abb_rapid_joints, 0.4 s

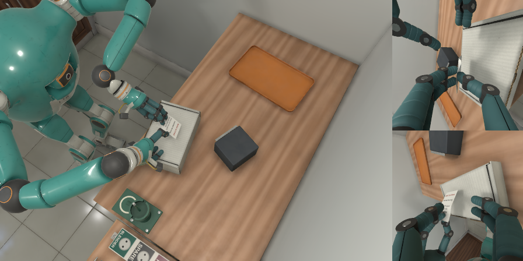R joints 97 64 -49 85 -68 69 -36, 615 -103 974, 14 69 -71, -18 -69 -70, 50, tips 0 -34 146, 12 32 147, -12 33 147. L joints 134 41 -91 112 -126 84 -72, 576 -24 973, 78 -1 -62, -62 -4 -78, 0, tips 0 5 145, 12 -7 147, -12 -7 146. Torso joints 375. Base. Camera 889 -422 1904, -18 39 -90, 92 40 -1
T_ROB_R: MoveAbsJ [97.4,64.0,-48.6,84.6,-67.7,69.4,-35.7], vmax, fine, tool0;
T_ROB_R: g_MoveTo 49.7;
T_ROB_R: Set_thumb [0.0,-34.1,145.6];
T_ROB_R: Set_index [11.5,32.4,146.9];
T_ROB_R: Set_middle [-11.5,32.9,146.9];
T_ROB_L: MoveAbsJ [134.1,41.3,-91.0,111.7,-125.8,83.7,-72.2], vmax, fine, tool0;
T_ROB_L: g_MoveTo 0.0;
T_ROB_L: Set_thumb [0.0,5.4,144.9];
T_ROB_L: Set_index [11.5,-7.0,146.5];
T_ROB_L: Set_middle [-11.5,-7.2,146.0];
Set_torso [374.9];
Set_base [0.0,0.0,0.0];

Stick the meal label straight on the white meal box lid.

T_ROB_R: MoveAbsJ [98.3,60.0,-50.6,83.9,-70.7,67.4,-33.3], vmax, fine, tool0;
T_ROB_R: Set_thumb [0.0,-34.3,145.5];
T_ROB_R: Set_index [11.5,32.8,146.9];
T_ROB_R: Set_middle [-11.5,33.3,146.9];
T_ROB_L: MoveAbsJ [132.6,40.5,-92.5,111.8,-127.9,83.4,-71.7], vmax, fine, tool0;
T_ROB_L: Set_thumb [0.0,-5.6,139.4];
T_ROB_L: Set_index [11.5,2.6,142.6];
T_ROB_L: Set_middle [-11.5,0.6,142.5];
Set_base [0.0,-0.1,0.0];
